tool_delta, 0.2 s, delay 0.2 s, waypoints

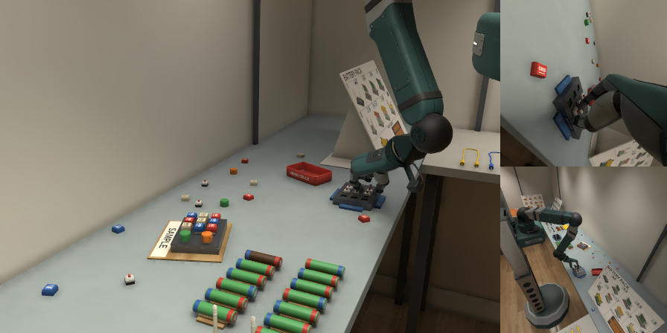R 274 390 1020, 19 82 55, -91 -6 41, 9, tips 15 29 125, 16 62 125, 6 43 70. Base. Camera 426, 0 31 95, 100 -1 0

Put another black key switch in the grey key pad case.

R499500498500500500504t500498500i499506501m500500501 B500500500
